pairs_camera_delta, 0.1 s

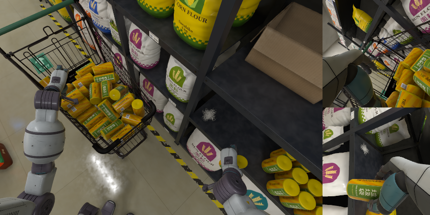R 341 256 781, 58 37 73, 3 -90 43, 51, tips 23 21 153, 30 93 154, 5 91 155. L -525 -132 904, -36 5 93, 1 100 -5, 96, tips 21 1 153, 30 -116 155, 6 -116 154. Base. Camera 1675, 2 -46 -89

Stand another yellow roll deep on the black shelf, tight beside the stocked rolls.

R: position x=+48 y=+47 z=+4 rotation rx=-1.0 ry=+3.4 rz=-1.2 grip=-15 thumb thumb_x=+1 thumb_y=+23 thumb_z=-4 index index_x=+0 index_y=-15 index_z=-3 middle middle_x=+0 middle_y=-7 middle_z=-2 | L: position x=-15 y=+0 z=+12 rotation rx=-3.7 ry=+4.0 rz=-12.8 thumb thumb_x=+0 thumb_y=+0 thumb_z=+0 index index_x=+0 index_y=+0 index_z=+0 middle middle_x=+0 middle_y=+0 middle_z=+0 | base forward=+0 left=+0 turn_left=+0.0
